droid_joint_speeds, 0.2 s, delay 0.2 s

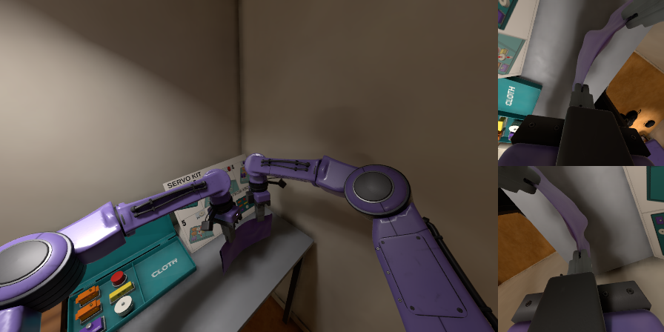R joints 124 17 40 67 -10 -98 -37, 581 -176 952, -16 -2 -99, 98 9 -16, 2. L joints 106 6 77 68 -32 -100 47, 522 -54 952, -10 -12 -99, -68 -72 16, 2. Torso joints 682. Base. Camera 139 -22 1426, 85 -21 -47, -24 -97 0

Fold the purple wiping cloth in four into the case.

[0.03, -0.11, -0.09, -0.01, 0.52, 0.04, 0.88, 0.95, 0.10, 0.47, -0.10, 0.48, -0.06, 0.52, 0.47, 0.95, 0.000, 0.000, 0.000, 0.00]
